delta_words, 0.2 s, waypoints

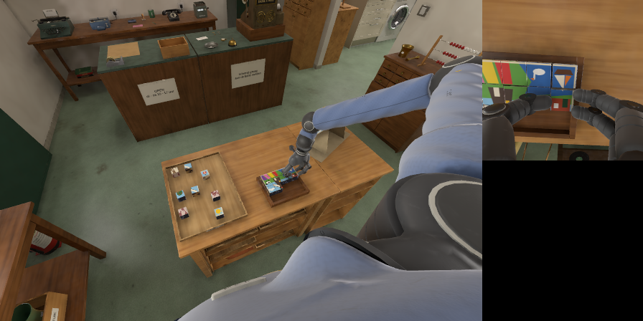R 292 902 648, 0 100 0, 93 0 37, 32, tips 0 -29 159, 15 26 160, -15 26 160. Base. Head -28 50. Camera 960, 0 77 64, 100 0 0

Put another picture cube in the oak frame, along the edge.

R left 1 down 1 away 1 tipaway 0 close 15t500507497i500494498m500494498 B500500500 E500500
